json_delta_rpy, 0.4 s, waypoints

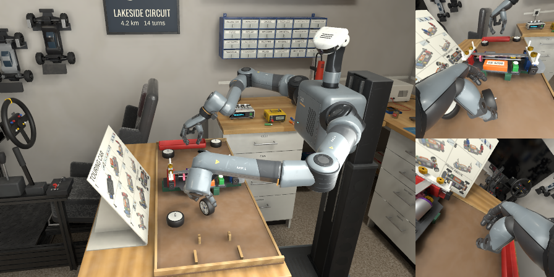R 603 -131 135, 0 -1 -100, 99 -14 0, 31, tips 17 23 123, 26 71 125, 6 70 124, -13 40 67. L 578 243 84, -42 -28 -86, -55 84 0, 75, tips 16 -1 123, 28 -92 125, 6 -92 124, -13 -40 66. Base. Camera 670 1166 737, -10 -91 -41, -99 10 1

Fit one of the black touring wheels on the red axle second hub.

{"right": {"position": {"x": -0.2, "y": 0.3, "z": 0.2}, "rotation": {"roll": 0.0, "pitch": -0.1, "yaw": -0.1}, "thumb": {"thumb_x": 0.0, "thumb_y": -0.1, "thumb_z": 0.1}, "index": {"index_x": -0.3, "index_y": -0.5, "index_z": 0.2}, "middle": {"middle_x": 0.0, "middle_y": -0.1, "middle_z": 0.0}, "ring": {"ring_x": -0.2, "ring_y": 0.0, "ring_z": 0.1}}, "left": {"position": {"x": 0.1, "y": -0.6, "z": -36.0}, "rotation": {"roll": 0.4, "pitch": 0.0, "yaw": -0.1}, "thumb": {"thumb_x": 0.0, "thumb_y": 0.9, "thumb_z": 0.0}, "index": {"index_x": 0.4, "index_y": -0.8, "index_z": 0.0}, "middle": {"middle_x": 0.0, "middle_y": 0.1, "middle_z": 0.0}, "ring": {"ring_x": -0.1, "ring_y": 0.0, "ring_z": 0.1}}, "base": {"forward": -0.1, "left": 0.0, "turn_left": 0.0}}
